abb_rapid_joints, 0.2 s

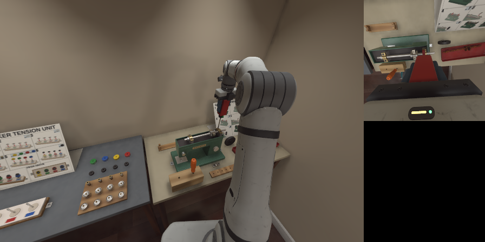R joints 11 26 77 0 77 -28, 626 -112 367, 1 0 -100, 28 -96 0, 42. Torso joints 482. Base. Camera 8 147 767, 79 -3 -61, -4 -100 0
MoveAbsJ [11.3,25.8,77.3,0.1,76.6,-27.6], vmax, fine, tool0;
g_MoveTo 41.9;
Set_torso [482.4];
Set_base [0.0,0.0,0.0];

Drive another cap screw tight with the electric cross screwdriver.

MoveAbsJ [11.3,26.3,77.8,0.3,75.8,-27.6], vmax, fine, tool0;
g_MoveTo 30.2;
